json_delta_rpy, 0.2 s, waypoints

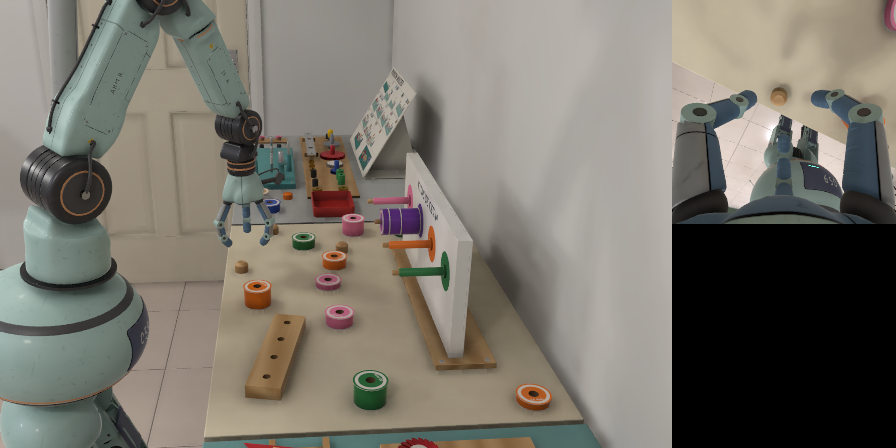R 281 251 88, 2 3 -100, -1 -100 -3, 70, tips 0 -43 146, 37 21 147, -37 21 147. Base. Camera 349 -1236 729, 8 92 -38, 100 -8 1

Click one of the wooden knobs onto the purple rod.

{"arm": {"position": {"x": -7.6, "y": 0.0, "z": -11.0}, "rotation": {"roll": -1.8, "pitch": 1.8, "yaw": 0.5}, "thumb": {"thumb_x": 0.0, "thumb_y": -0.7, "thumb_z": 0.0}, "index": {"index_x": 0.6, "index_y": 0.2, "index_z": 0.0}, "middle": {"middle_x": 0.1, "middle_y": 0.0, "middle_z": 0.0}}, "base": {"forward": -0.1, "left": 0.0, "turn_left": 0.0}}
